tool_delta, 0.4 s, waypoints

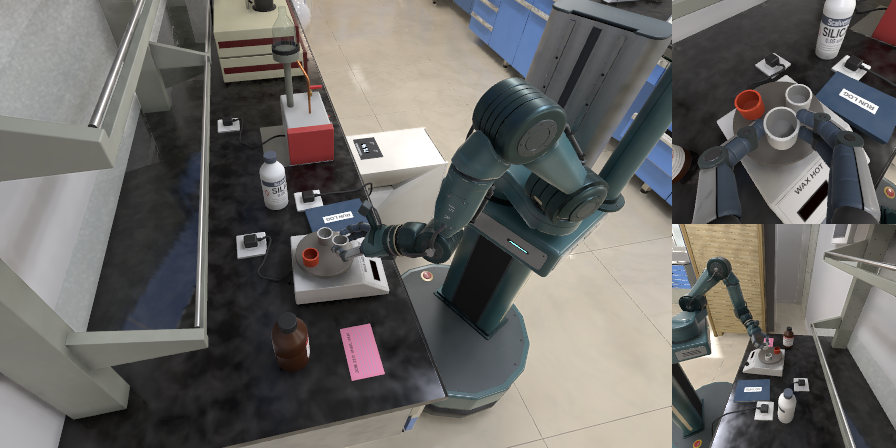R 18 630 534, -72 54 43, 52 1 86, 27, tips 0 -23 122, 10 18 123, -10 18 123. Camera 765, 0 73 68, 100 -1 0

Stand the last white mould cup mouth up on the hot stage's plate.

R484502510500501496497t500502500i500498500m500498500
